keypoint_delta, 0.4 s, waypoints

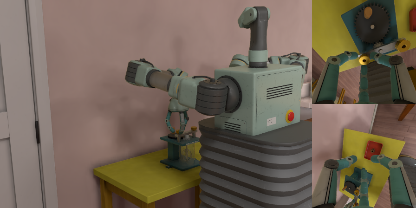R 343 413 1933, -15 91 37, 31 40 -86, 39, tips 0 -28 147, 24 13 146, -24 14 146. L 91 478 1756, -1 100 0, 70 0 72, 35, tips 0 26 146, 22 -13 146, -23 -13 146. Base. Camera 661, -1 20 98, 100 3 0

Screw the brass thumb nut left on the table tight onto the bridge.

R500501501498498502502501494t500500500i500500500m500500500 L501500501448499508551499489t500500500i500500500m500500500 B500500500
